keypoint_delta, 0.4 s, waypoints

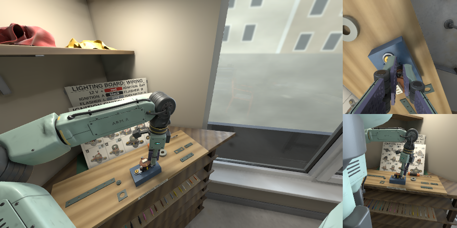R -73 382 328, -17 98 -2, 15 0 -99, 9. Base. Camera 485, 0 47 88, 100 0 0

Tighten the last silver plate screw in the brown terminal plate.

R494500477526500522491501539 B500500500
